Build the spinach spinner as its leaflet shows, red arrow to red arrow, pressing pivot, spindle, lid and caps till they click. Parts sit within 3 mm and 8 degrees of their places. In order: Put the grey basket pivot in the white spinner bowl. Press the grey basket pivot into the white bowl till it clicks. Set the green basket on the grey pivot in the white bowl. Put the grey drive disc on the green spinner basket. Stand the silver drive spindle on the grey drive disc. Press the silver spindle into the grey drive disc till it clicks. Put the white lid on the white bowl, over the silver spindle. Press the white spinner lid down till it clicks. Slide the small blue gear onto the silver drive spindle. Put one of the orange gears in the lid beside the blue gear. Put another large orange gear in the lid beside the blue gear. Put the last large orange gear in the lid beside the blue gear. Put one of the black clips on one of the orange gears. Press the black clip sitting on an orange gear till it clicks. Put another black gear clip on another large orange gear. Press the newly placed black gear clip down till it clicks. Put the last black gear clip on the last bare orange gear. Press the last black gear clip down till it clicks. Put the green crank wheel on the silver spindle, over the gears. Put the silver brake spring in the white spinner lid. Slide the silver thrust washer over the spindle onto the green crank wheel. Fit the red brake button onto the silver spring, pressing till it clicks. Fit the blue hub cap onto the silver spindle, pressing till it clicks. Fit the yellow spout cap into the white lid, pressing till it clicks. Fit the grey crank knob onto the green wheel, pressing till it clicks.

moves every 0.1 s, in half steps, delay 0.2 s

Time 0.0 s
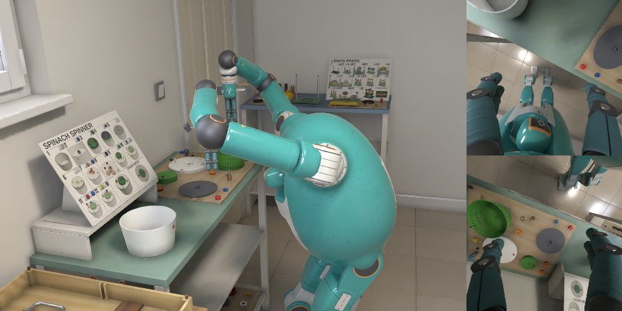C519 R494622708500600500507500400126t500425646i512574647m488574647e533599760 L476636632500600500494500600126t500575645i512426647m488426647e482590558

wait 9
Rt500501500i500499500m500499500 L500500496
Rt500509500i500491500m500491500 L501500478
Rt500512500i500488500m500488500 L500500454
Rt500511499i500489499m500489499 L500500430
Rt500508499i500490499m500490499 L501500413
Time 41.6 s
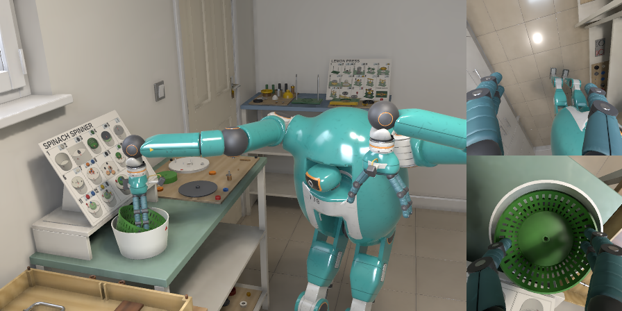C519 R422667591501600500520499402115t500437647i512570647m488568647e495610599 L586636529500600500420500560126t500575645i512426647m488426647e658599525

R496498500500520485500i500519491m500525488
R496496500500524485500m500526487
R497496501500528485500
R497496501498528484500i500518492
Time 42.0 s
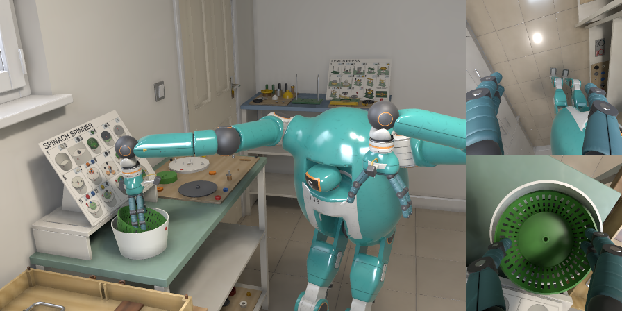C519 R422667591511599500508499400115t500437647i512571646m488568647e489611603 L586636529500600500420500560126t500575645i512426647m488426647e658599525

R496498500496530483500t500470488m500527487
R496500500496532485500
R497502503496534485500t500470487m500528486
R499502502493534486500
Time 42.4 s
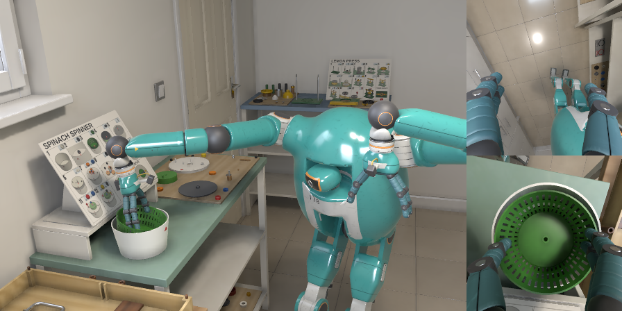C519 R421666591522597496485499401115t500437647i512571646m488568647e481611609 L586636529500600500420500560126t500575645i512426647m488426647e658599525

R499504502493532486500t500469486
R497504503494530489500t500468486
R498504504493526490500i500517492m500529485
R499504502493524490500t500467485i500517493
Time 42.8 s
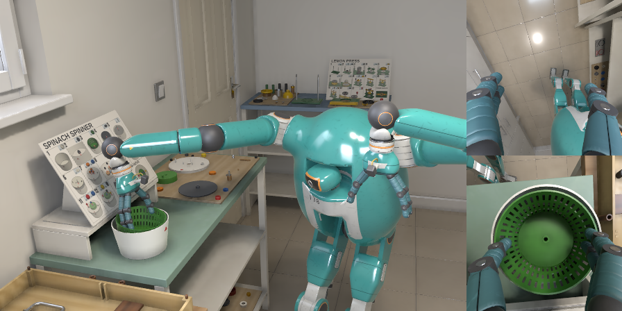C519 R421667591530594485461498408115t500437647i512571646m488568647e476611614 L586636529500600500420500560126t500575645i512426647m488426647e658599525

R499502502496518494500
R499502502497512497500m500530485
Rt500466484m500531484
hold
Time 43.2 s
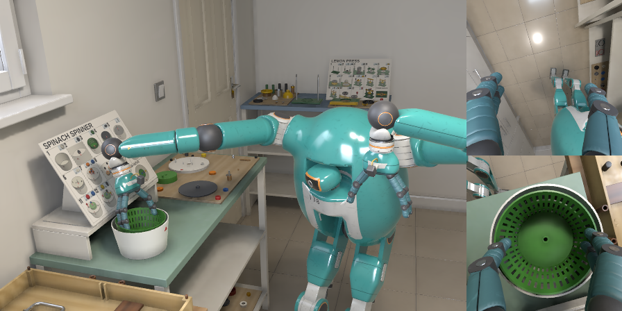C519 R421667591532592477446498416115t500437647i512570646m488568647e475611616 L586636529500600500420500560126t500575645i512426647m488426647e658599525

R500500500500500500500
Rt500465483m500532483
hold
R500500500501500498500t500464483i500517493
R501502498m500533482
R501502498501500498500t500464482
R501504498t500464482m500534481
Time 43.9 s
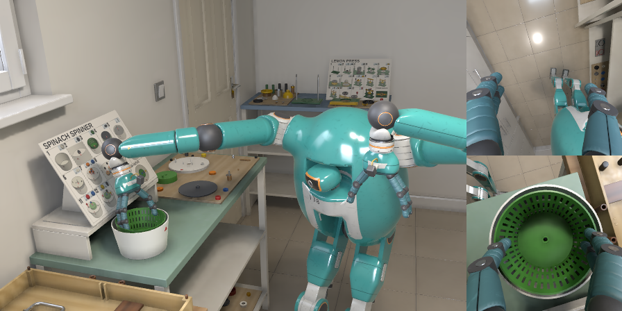C519 R421667591533591476445498417115t500437647i512570647m488568648e475611616 L586636529500600500420500560126t500575645i512426647m488426647e658599525

R500508500t500464482i500518492m500535481
R500512500t500463481m500536480
R499514502i500519491
R499514502t500462480m500537479
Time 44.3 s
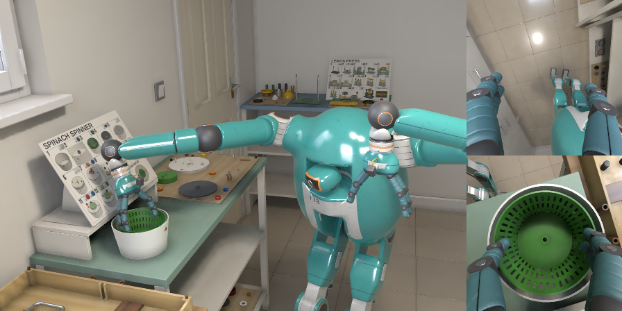C519 R421669591533591476445499416115t500435647i512569647m488566648e474612617 L586636529500600500420500560126t500575645i512426647m488426647e658599525

hold
Rm500538478
Rt500462480m500539478
Ri500520491m500540478
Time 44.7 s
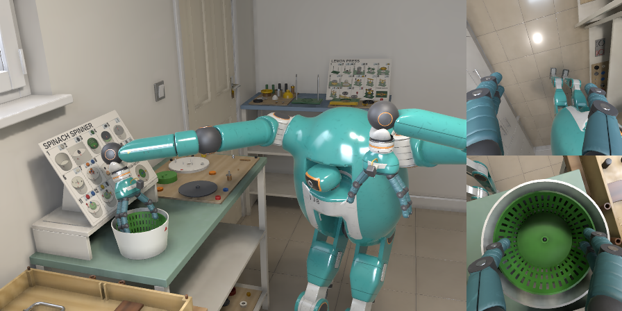C519 R421671591533591476445498416116t500435647i512569647m488566648e474613616 L586636529500600500420500560126t500575645i512426647m488426647e658599525

Rt500480492i500507496m500518492
Rt500500498i500493499m500503498
Rt500503499i500495500m500499499
Rt500500499i500493501m500496500
Rt500502500i500494501m500494500
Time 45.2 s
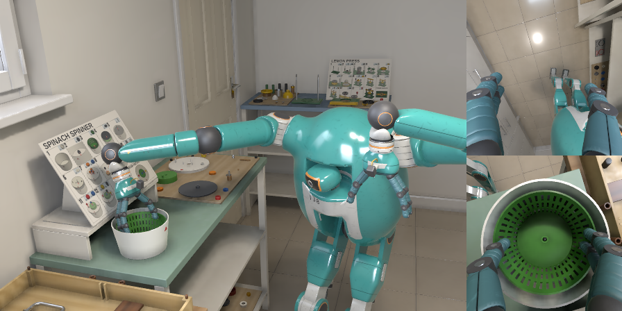C519 R421671591533591476445498417115t500435646i512569646m488566647e474613616 L586636529500600500420500560126t500575645i512426647m488426647e658599525

Rt500502500m500494500
hold
Rt500499500i500499500m500499500
Rt500510502i500490501m500490501
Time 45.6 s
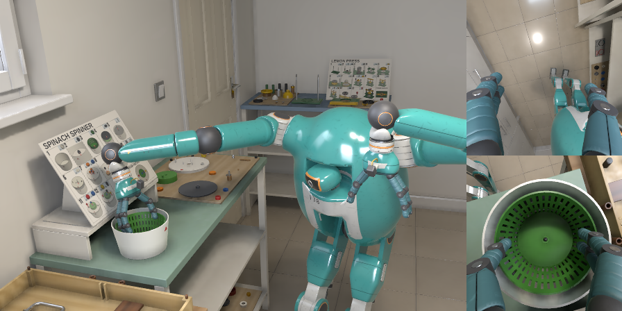C519 R421671591533591476445499416105t500438646i512560647m488560646e474613616 L586636529500600500420500560126t500575645i512426647m488426647e658599525

Rt500502500i500499500m500499500
Rt500506501i500495501m500495501
Rt500497499i500504500m500504500
Rt500497499i500504499
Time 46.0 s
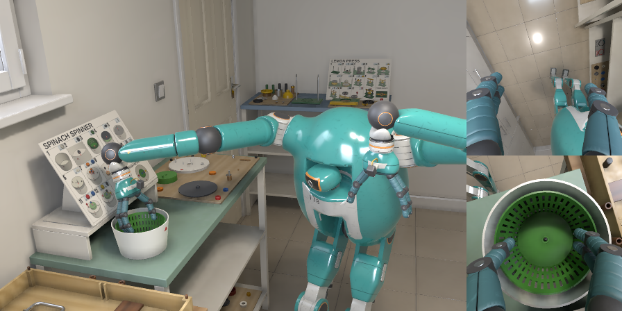C519 R421671591533591476445499417095t500443647i512555647m488555647e474613616 L586636529500600500420500560126t500575645i512426647m488426647e658599525

Ri500504499
hold
R500496500
R500476500
R502454505
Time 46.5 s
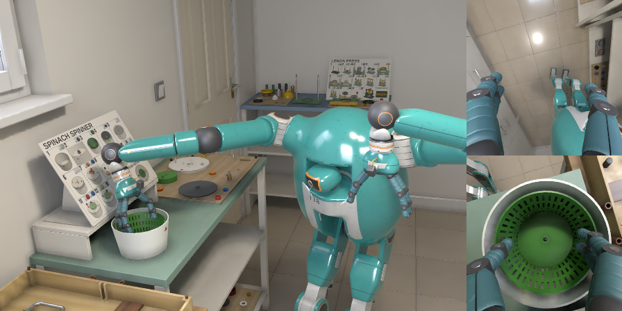C519 R421671591534591476445499417102t500440645i512559647m488558647e474613616 L586636529500600500420500560126t500575645i512426647m488426647e658599525

R509444524501500503500
R514446548505500504500t500507500i500496500m500497500
R522462573506498507500t500515500i500488500m500489500e536446479
R530482592508498508500t500513500i500488500e538450477
